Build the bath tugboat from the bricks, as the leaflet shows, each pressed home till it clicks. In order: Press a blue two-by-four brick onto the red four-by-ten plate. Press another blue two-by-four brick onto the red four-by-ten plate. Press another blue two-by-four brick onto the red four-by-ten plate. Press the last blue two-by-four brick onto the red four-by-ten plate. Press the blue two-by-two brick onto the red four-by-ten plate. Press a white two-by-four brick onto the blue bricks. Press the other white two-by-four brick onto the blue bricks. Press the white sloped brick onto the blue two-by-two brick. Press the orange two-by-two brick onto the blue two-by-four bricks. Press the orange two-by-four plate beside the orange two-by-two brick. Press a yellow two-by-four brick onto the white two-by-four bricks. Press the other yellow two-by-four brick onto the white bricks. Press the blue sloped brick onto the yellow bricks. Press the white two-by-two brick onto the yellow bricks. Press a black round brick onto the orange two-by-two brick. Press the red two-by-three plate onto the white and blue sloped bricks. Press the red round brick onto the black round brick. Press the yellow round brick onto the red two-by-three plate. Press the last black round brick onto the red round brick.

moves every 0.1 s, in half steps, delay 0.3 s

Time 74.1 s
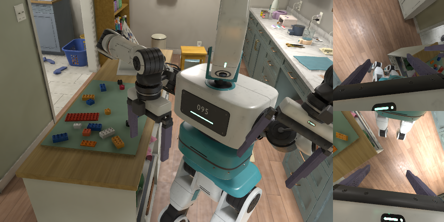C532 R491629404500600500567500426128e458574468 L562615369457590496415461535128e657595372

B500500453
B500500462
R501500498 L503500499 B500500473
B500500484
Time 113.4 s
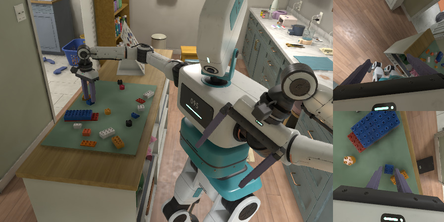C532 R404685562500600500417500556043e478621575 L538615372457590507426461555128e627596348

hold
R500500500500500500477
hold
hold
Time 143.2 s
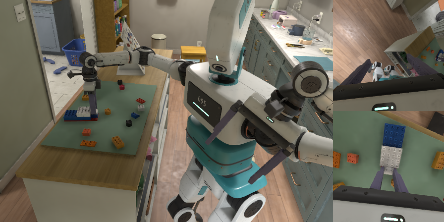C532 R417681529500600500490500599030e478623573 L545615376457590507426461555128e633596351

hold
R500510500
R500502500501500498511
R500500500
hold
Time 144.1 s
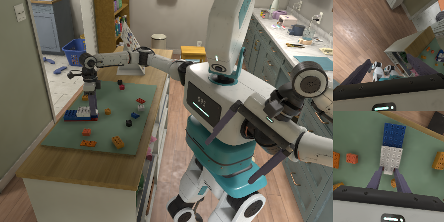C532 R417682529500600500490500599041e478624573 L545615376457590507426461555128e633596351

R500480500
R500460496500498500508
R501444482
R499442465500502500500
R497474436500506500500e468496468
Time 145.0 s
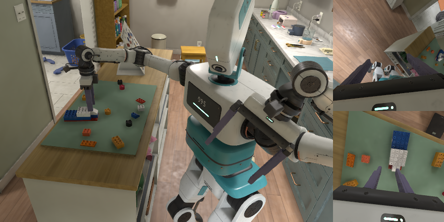C532 R417671518500600500492500600049e473622568 L545615376457590507426461555128e633596352

R499526433500506500500
R497524457499504502500
R498520478
R500512491
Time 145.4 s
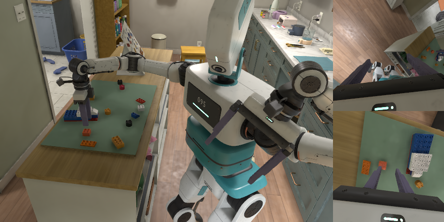C532 R416677499501600501498499600049e464625556 L545615376457590507426461555128e633596352

hold
hold
hold
R501518503500500500497
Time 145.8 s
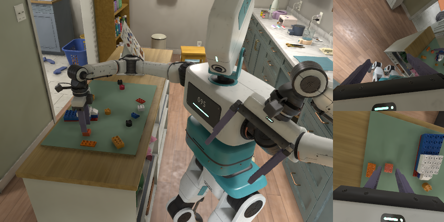C532 R416681494500600500499500600049e462627552 L545615376457590507426461555128e633596352

R501536503
R499536502
R500524500
R500512500
hold
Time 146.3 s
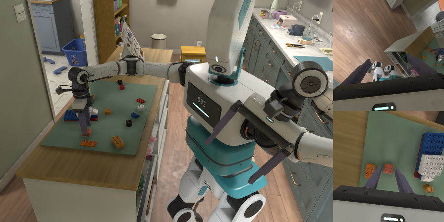C532 R416685494500600500499500600049e463628552 L545615376457590507426461555128e633596352

hold
R500500500500500500474
hold
hold
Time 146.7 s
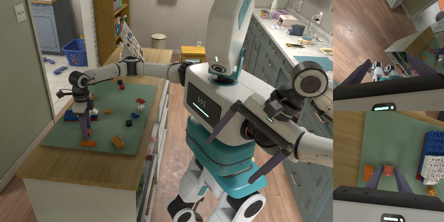C532 R416688494500600500499500600046e463630553 L545615376457590507426461555128e633596352

hold
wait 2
R498480503
R492460509
R476448530500498500500
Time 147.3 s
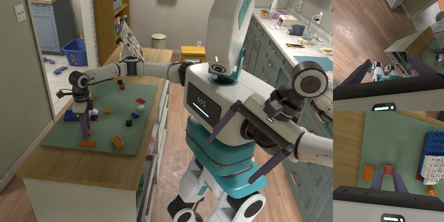C532 R416688494500600500499500600030e463630553 L545615376457590507426461555128e633596352

R460446555501494498500
R451450571500494500500
R445458577500494500500
R443468581500494500500
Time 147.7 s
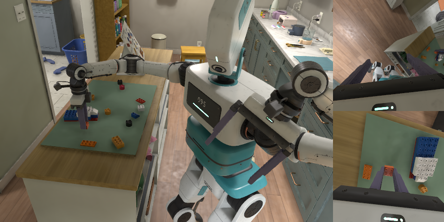C532 R412679499500600500498500600030e463627553 L545615376457590507426461555128e633596352

R444478579502494501500
R449496570501494503500
R461514554501496503500
R477526533
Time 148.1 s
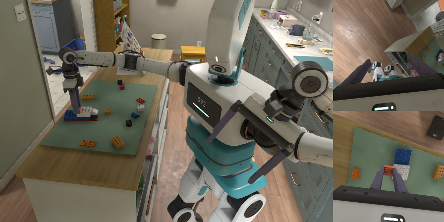C532 R400671516501600499493501600030e463623554 L545615376457590507426461555128e633596352

R490528513502498501500
R495518504
hold
hold
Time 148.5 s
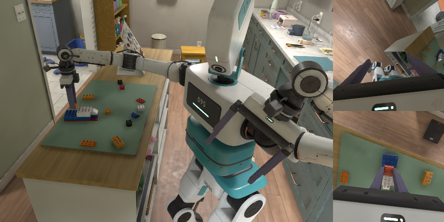C532 R393674527500600500491500600030e462622552 L545615376457590507426461555128e633596352

hold
R501510498
R501520498
R503522499
R503518499
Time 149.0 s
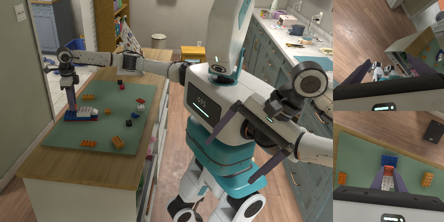C532 R393675527500600500490500599030e462623552 L545615376457590507426461555128e633596352

R503514499
R502514501
R500514500
R500516500
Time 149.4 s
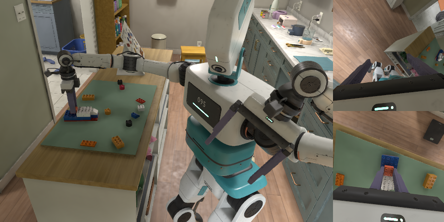C532 R393680527500600500490500599030e462624553 L545615376457590507426461555128e633596352

R500522500
R499526502
hold
hold
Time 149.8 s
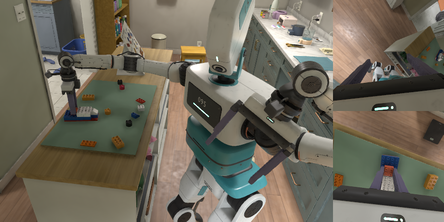C532 R394681526500600500490500599030e463625553 L545615376457590507426461555128e633596352

hold
R500512500
R500500500
R499496502
R499498502
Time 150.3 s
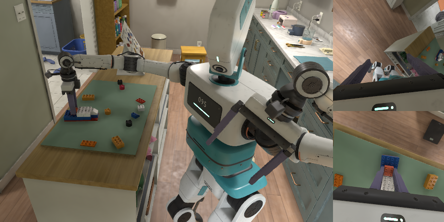C532 R394681526500600501490499599030e463625553 L546615376457590507426461555128e633596352

R500500500
R500506500
R500512500
R500516500
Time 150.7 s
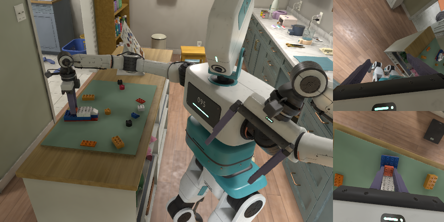C532 R393680527500600500490500599030e463625553 L545615376457590507426461555128e633596352

R500520500
R500524500
hold
hold
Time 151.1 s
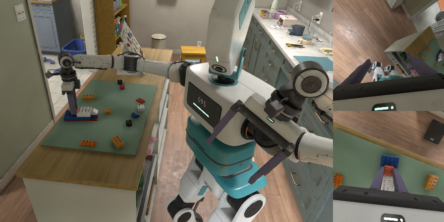C532 R393681527499600500490500599030e463625554 L545615376457590507426461555128e633596352

R500510500
R500502500501500498511
R500500500
hold
hold
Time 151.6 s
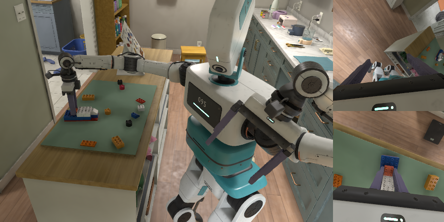C532 R393682527500600500490500599030e463625553 L545615376457590507426461555128e633596352

R500496500
R500480500
R502460497500498500540
R509442484500488500500
